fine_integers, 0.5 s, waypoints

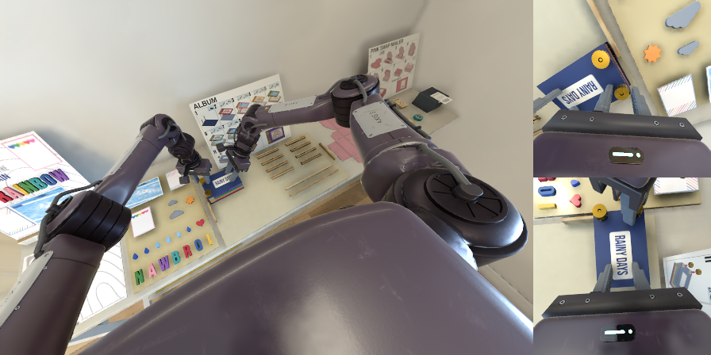R 540 -112 70, 0 50 -86, 100 0 1, 34. L 573 -3 73, 0 0 -100, 56 83 0, 34. Base. Head -31 58. Camera 116 -37 701, 45 -27 -85, -51 -86 0
54039,-11191,6973,-19257,-19280,-5243,3426,57251,-264,7307,-9157,-30026,-44,3372,0,0,0,-5369,10116

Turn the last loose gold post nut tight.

53915,-11282,6631,-19286,-19296,-5173,3427,57333,-312,7322,-6252,-30757,-48,0,10,39,3,-5362,10114
